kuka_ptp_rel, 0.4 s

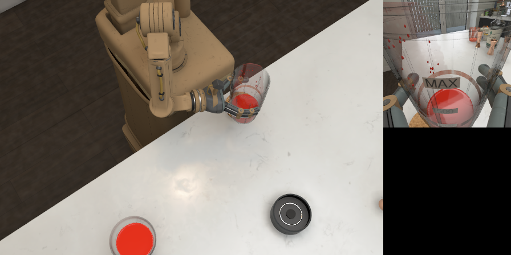R joints 34 27 127 -71 -104 148, 358 64 202, 40 90 -16, 91 -41 0, 80, tips 0 -46 122, 10 48 123, -10 48 123. Torso joints 506. Camera 689 -340 1114, -34 23 -91, 58 81 -2

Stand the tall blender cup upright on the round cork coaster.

PTP_REL {A1 -5.96, A2 9.10, A3 -0.20, A4 -7.57, A5 -0.53, A6 -9.06}
GRIP(65.5)
